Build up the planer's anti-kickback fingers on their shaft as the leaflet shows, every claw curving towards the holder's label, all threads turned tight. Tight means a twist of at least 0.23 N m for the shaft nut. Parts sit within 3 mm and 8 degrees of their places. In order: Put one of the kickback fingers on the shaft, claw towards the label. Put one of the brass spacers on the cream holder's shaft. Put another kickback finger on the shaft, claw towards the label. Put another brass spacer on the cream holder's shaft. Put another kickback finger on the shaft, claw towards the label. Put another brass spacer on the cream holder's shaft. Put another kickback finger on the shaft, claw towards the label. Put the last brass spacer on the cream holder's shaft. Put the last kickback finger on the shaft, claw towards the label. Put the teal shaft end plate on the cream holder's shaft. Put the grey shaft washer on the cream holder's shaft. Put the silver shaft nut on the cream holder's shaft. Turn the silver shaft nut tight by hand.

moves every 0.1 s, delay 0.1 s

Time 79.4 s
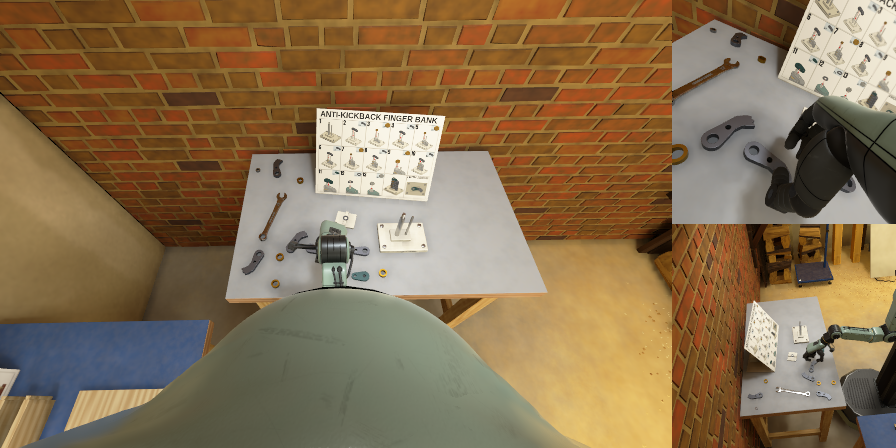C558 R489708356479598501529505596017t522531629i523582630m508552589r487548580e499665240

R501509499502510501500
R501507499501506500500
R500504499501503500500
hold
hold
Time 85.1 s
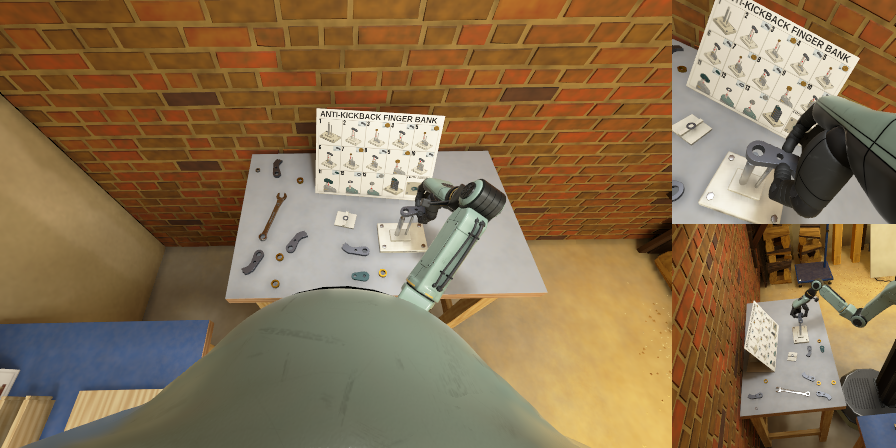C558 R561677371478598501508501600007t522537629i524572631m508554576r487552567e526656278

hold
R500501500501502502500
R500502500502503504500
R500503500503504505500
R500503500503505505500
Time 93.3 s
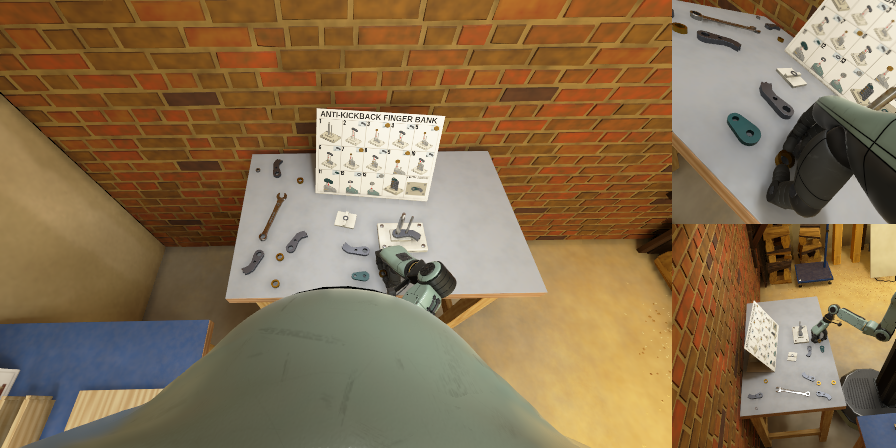C558 R537719339485599498472498596010t523534628i524575631m508552590r487549579e502665248

Rt500507498i501493497
Rm500500496r500500496
Rt500507498i501492497m500500496r500500497
Rm500500496r500500497
R499497501m500500496r500501497
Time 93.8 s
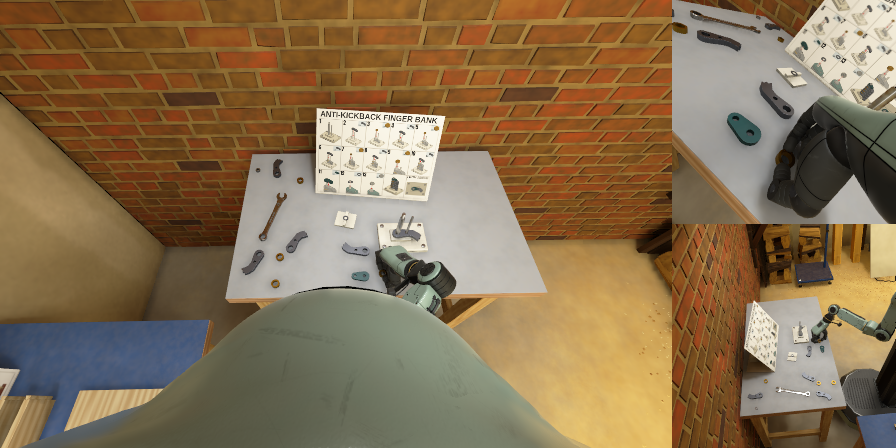C558 R537719339485599498472498596008t523536628i524574630m508552584r487549574e502665248

R499492501m500500496r500501497
R500483501500499500500t500505498i501493497m500500496r500501497
R501473501500497500500t501502499i501495498m500500497r500501497
R502462504500495500500m500501498
R503455508500494501500r500501499
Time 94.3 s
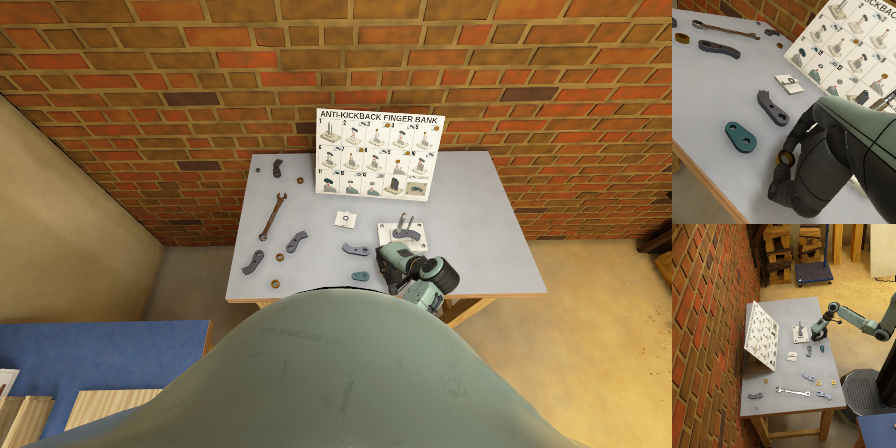C558 R537712339485599497470498595008t522536628i524574630m508552578r487550569e503665249

R506452514499493501500t500503499m500501499r500501499
R509452520499491500500t500504499i501494498m500501499
R512455528499490500500t500505498i501493497
R514459534499491501500i501492497
R516464538500490501500i501493497
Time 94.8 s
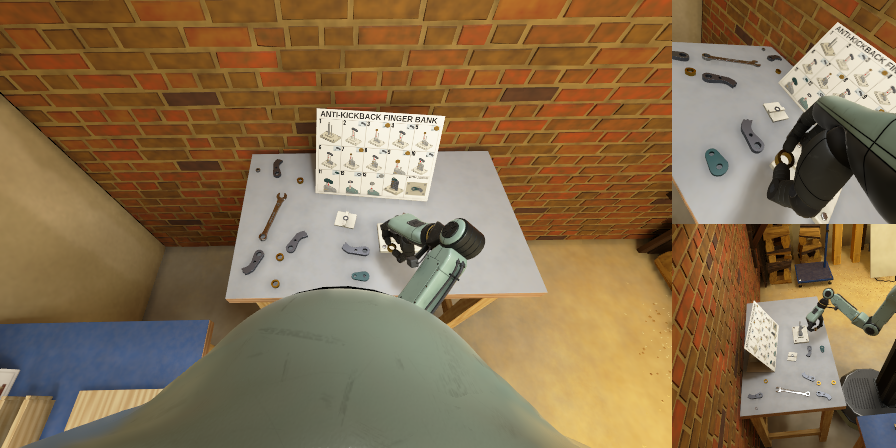C558 R541686348486599495456498590009t523536629i524574631m508554576r487551568e516662264

R516469540500490501500
R516483539500491500500t500507497i501492496
R514497535500492500500
R509508522501495500500
R504512509501498500500
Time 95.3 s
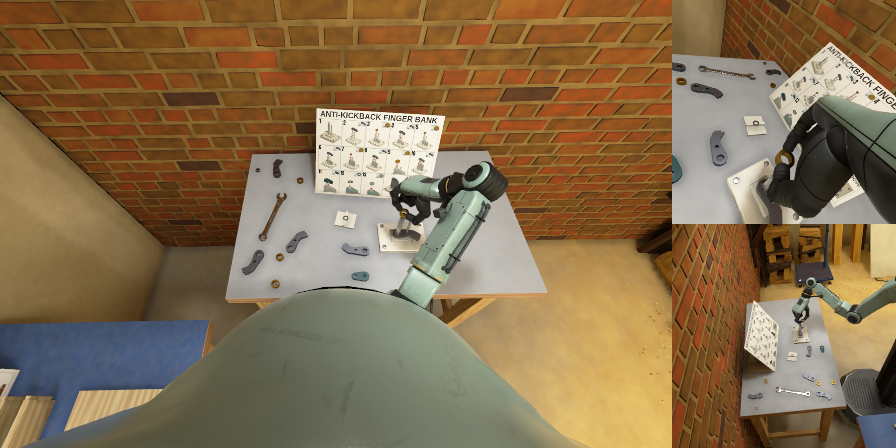C558 R550675370486599491440499580009t523536628i524574631m508554576r487551568e532649289

R501510501501499499500
Rt500505498i501493497
Rt500503499i501496498m500500499r500501499
Rt500502499m501500500r499500500
R500501500m500500501r500500501
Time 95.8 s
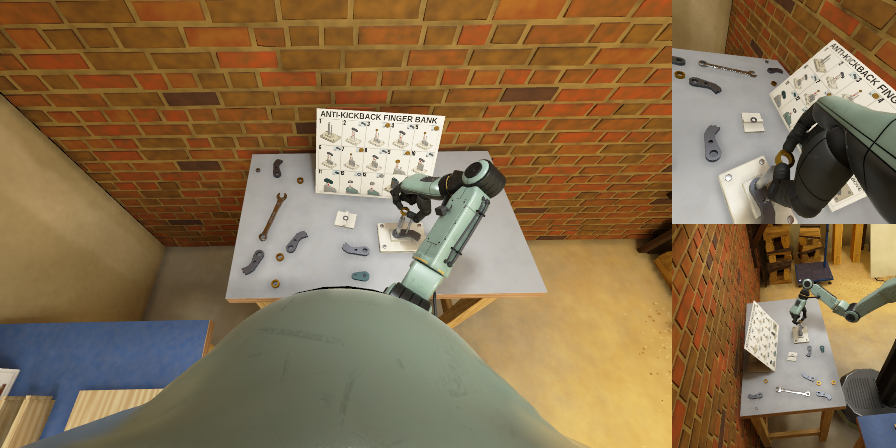C558 R550678371487599492439498579009t523536628i524574631m508554576r487552568e532649289

R500504500
R500508500
R500511500
R500512500
R500512500
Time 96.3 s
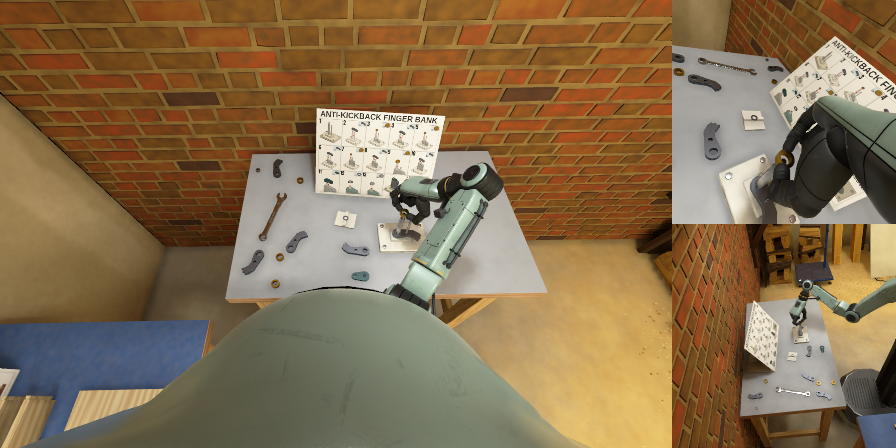C558 R551682371487599492439498579009t523536629i524574631m508554577r487552568e532650288

R500512500
R500512500
R500512500500500501500
R501513500498500503500
R501515501496500505500
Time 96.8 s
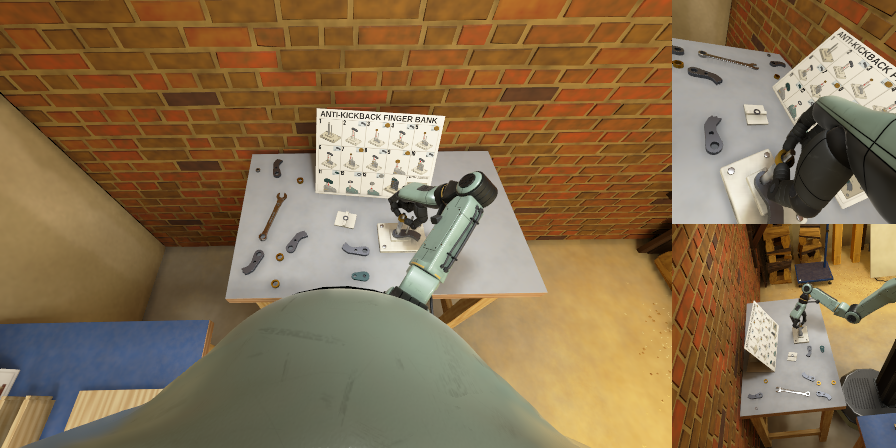C558 R551689371486599491439498579009t523536629i524574631m508554577r487552568e532650288

R501520502493500508500
R502525501492500510500m500499501
R502524502492500510500
R502521502493500509500t500504498i500495498m500500499
R501518501495500507500i501494498r500500499
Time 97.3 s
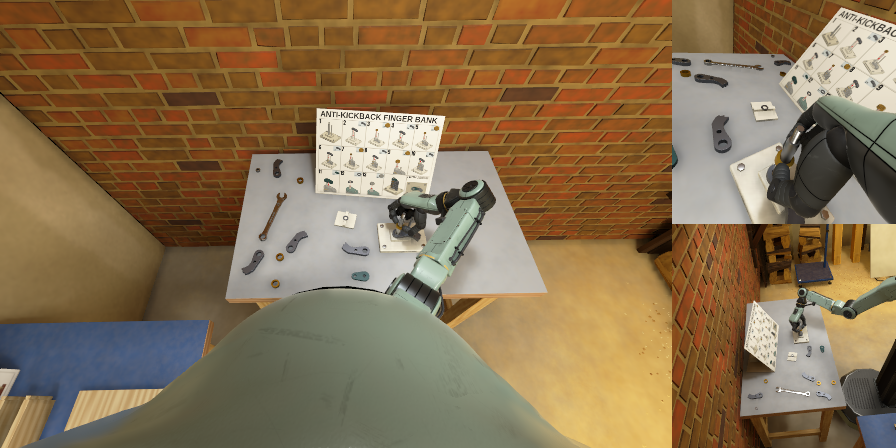C558 R550699371471593479439498579009t523536629i524574631m508553578r487552568e537644294

R500516500498500504500t500505497i501493497
R500512500499500501500t500506497
R500510500i501492497
R500506501t500503499i501495498m500500499
Rt500502499i501496498
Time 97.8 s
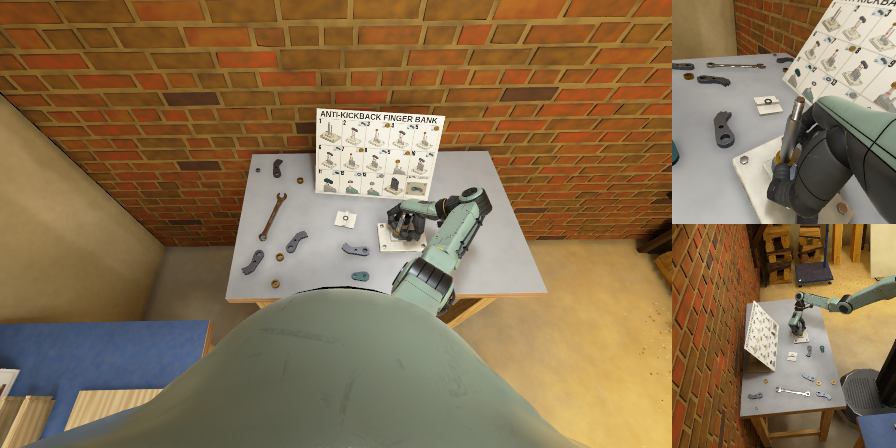C558 R550708371464590474439498579009t523536628i524574631m508554576r487552568e542639299

R500500500m500500501r500500501
hold
Ri500497499
Rt500501500i500498500
R500500500500501500500t500499500i501500500m500500499r500500499
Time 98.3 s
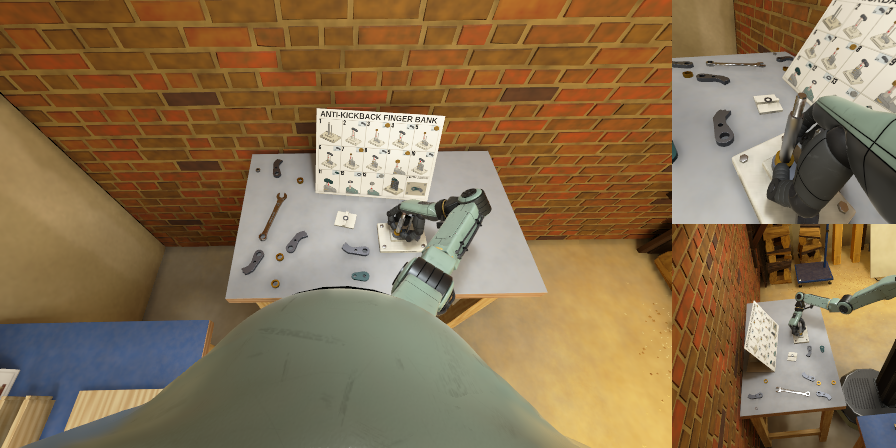C558 R550708371465590474439498579009t523536628i524575631m508554577r487552568e542639298

Ri500501500
R500499500500500500500
Rt500499500i499501500
Rt500498500i500502499
Rt500495500i500503499
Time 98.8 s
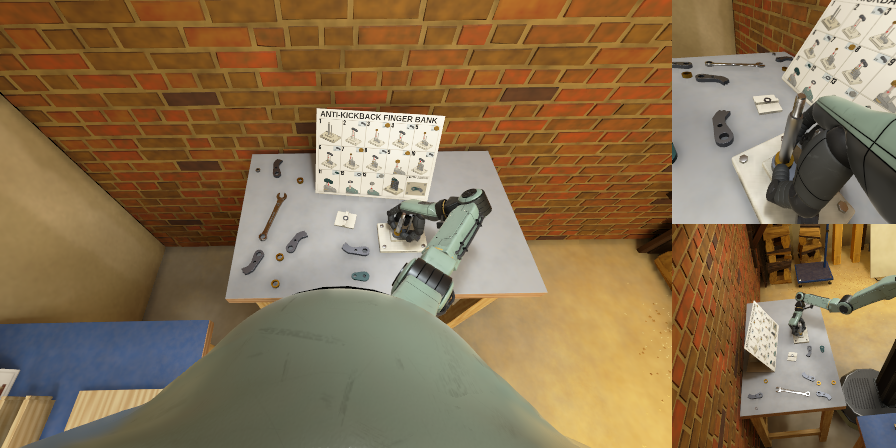C558 R550708371464590475439498579011t523535629i523576631m508554576r487552568e541639298

Rt500497500
R500499500t500499500i500501500
R500493500t500498500i500504500m500499503r500499503
R500486500t499494500i499508500m500499507r500498507
R500475500t498491502i498510500m500500507r500497508
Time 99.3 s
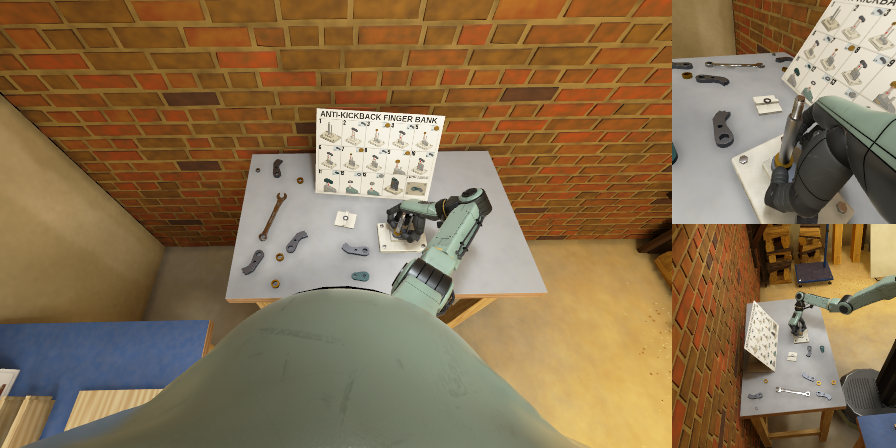C558 R550706371464590475439498579017t523531629i524580630m508554576r487551568e541639298

R499465500t495490508i497511505m500500507r500498508
R499459500t496490513i498509510m500500507
R500457500t498490515i498510515r500500503
R497456500t501493511i500503511m500500503
R492456501500500499500t501497505i500502506r500500501
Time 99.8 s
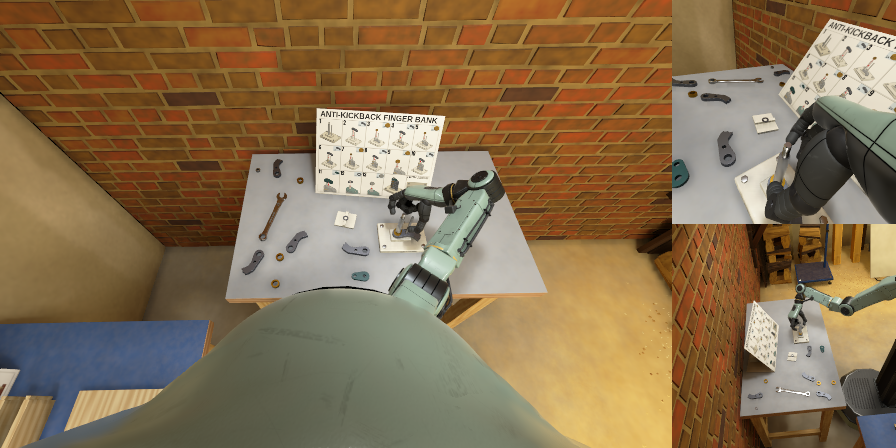C558 R550685371465590475439498580043t519513644i520599644m508553589r487548579e540641296

R478464505500501497500i500502502m500500501
R461474509501502495500
R449483511501502494500t500499500
R445489513501503494500t500499500
R446493513501503494500
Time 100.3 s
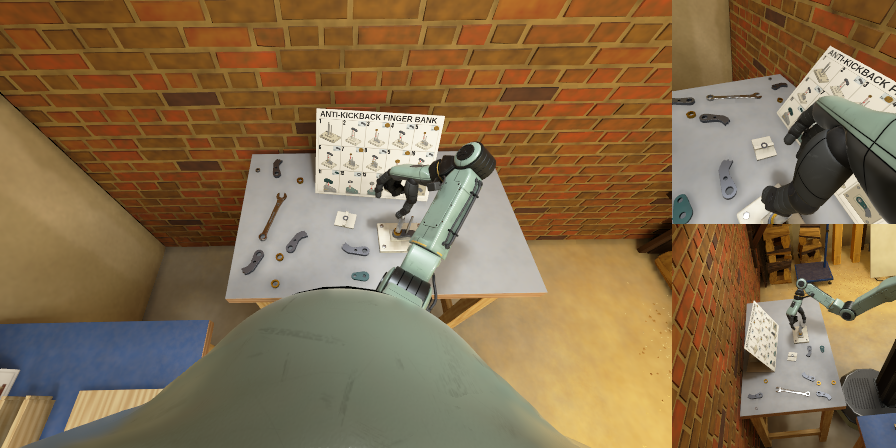C558 R535670375472593478442501581045t520512647i520601648m508553590r487548579e531645296

R447495513502502494500
R447496512502502495500
R446496512502502495500
R446496512502502494500
R446496513501502494500
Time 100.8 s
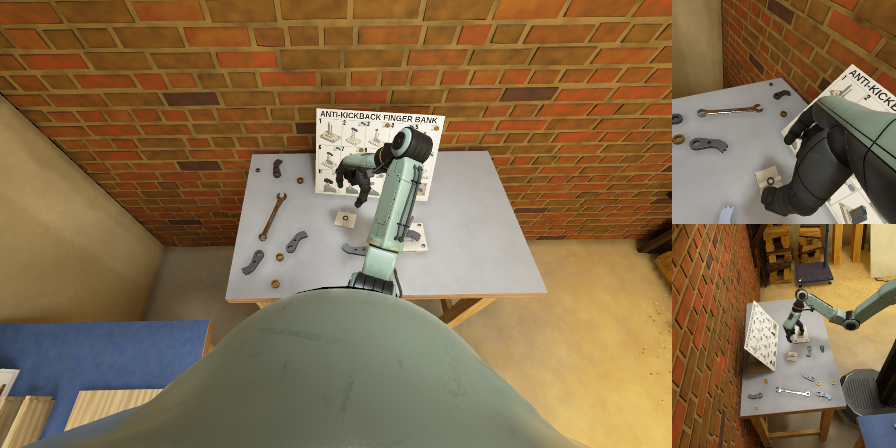C558 R506667382482597481446506584046t520511647i520601648m508553590r487548579e515650296

R446496513501502494500
R446496513502502494500
R447496513502502494500
R447496512502502494500
R446497512502502494500
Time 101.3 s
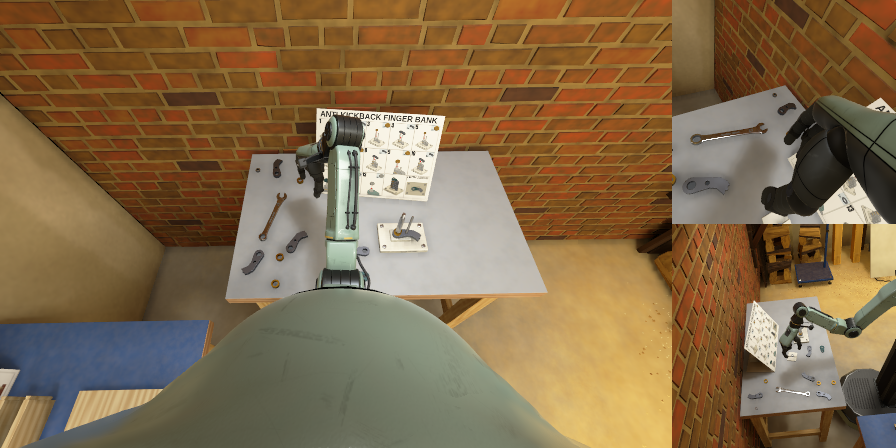C558 R477665389494598484450511586046t520511647i520601648m508553590r487548579e500649300

R446499513501502494500
R450501512501502494500
R456504510502502495500
R468508507502501496500
R482510504
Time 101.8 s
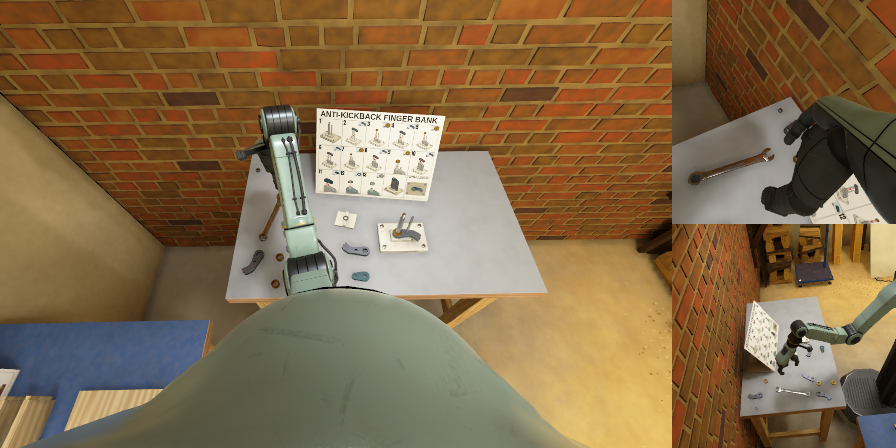C558 R450666396505599485455515588046t520511647i520601648m508553590r487548579e484643306

R493507502501501499500
R499503501
hold
hold
hold
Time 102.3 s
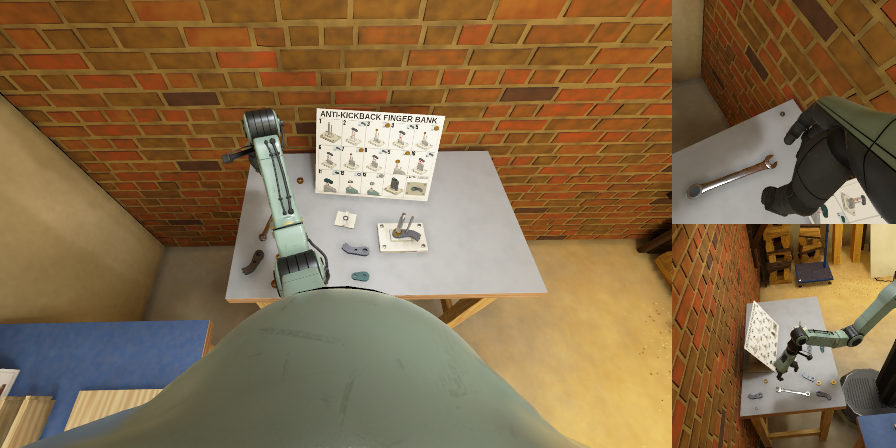C558 R445669398507599486457516589046t520511647i520601648m508553590r487548579e481643306

B505500500
B516500500
B529500500
R500503504 B541500499
B548500499
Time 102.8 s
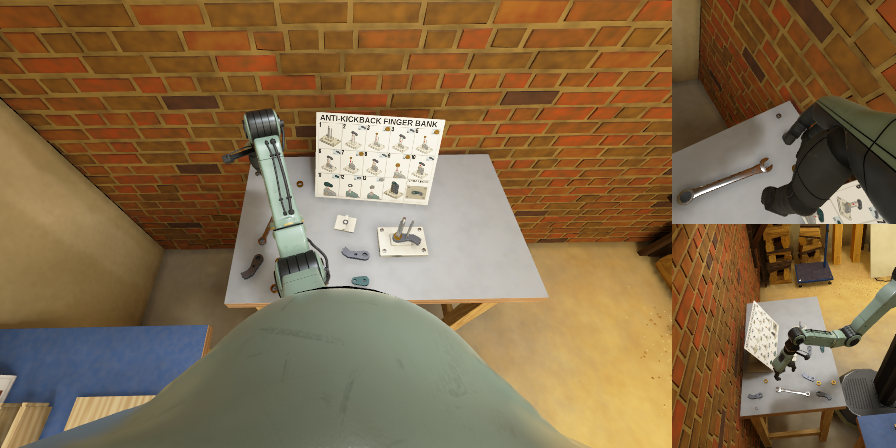C557 R445668398507599487457515589046t520511647i520601648m508553590r487548579e481643310

B551500499
B549500500
B542500500
B532500500
B519500499
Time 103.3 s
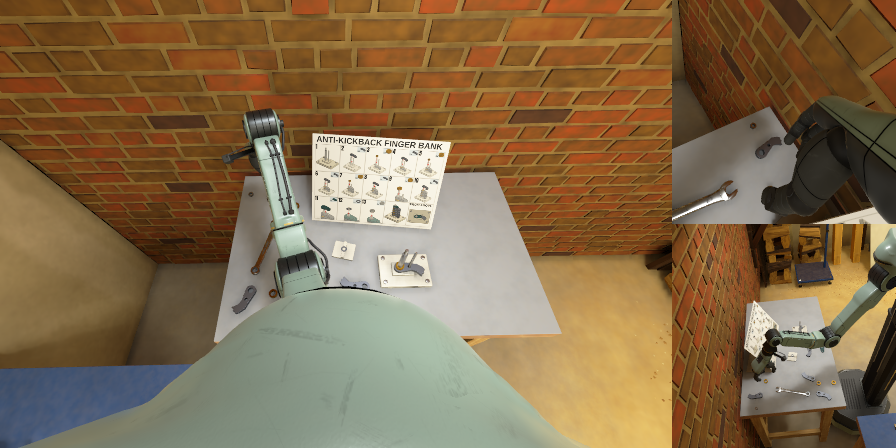C558 R445669397507599486457516589046t520511647i520601648m508553590r487548579e481643305

hold
hold
hold
hold
hold
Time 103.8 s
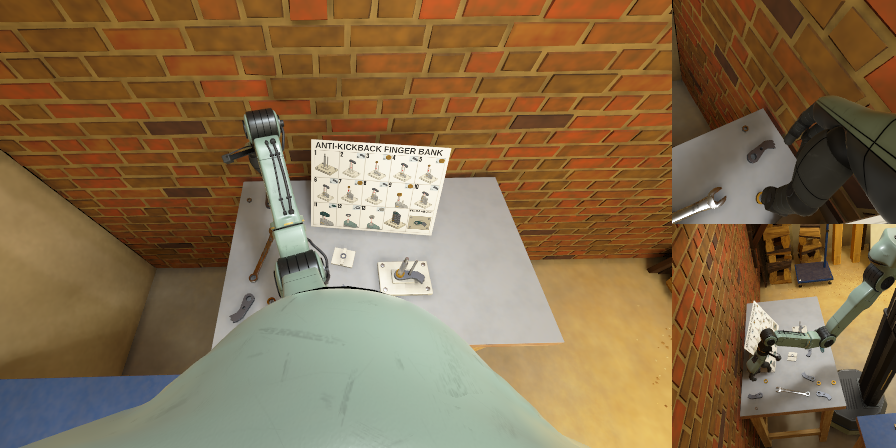C558 R445668398507599486457515589046t520511647i520601648m508553590r487548579e481643307

hold
hold
hold
R500507499
R500518500
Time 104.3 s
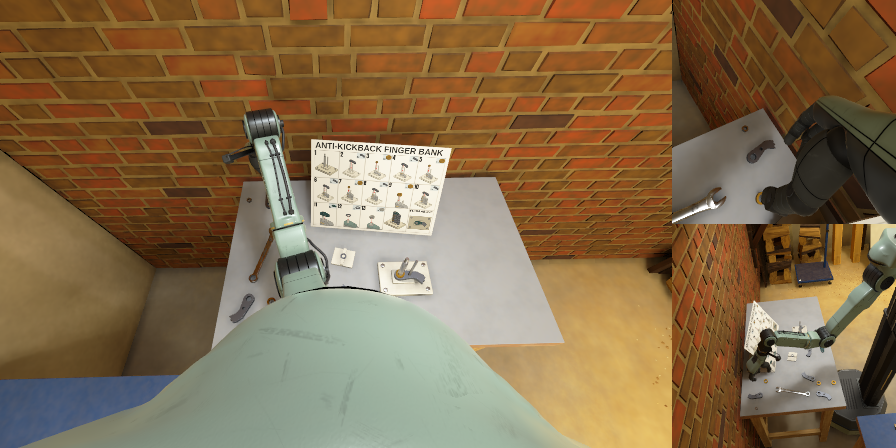C558 R445669398507599486457516589046t520511647i520601648m508553590r487548579e481643306

R500529500
R499535500
R499540498
R499541498
R499541499
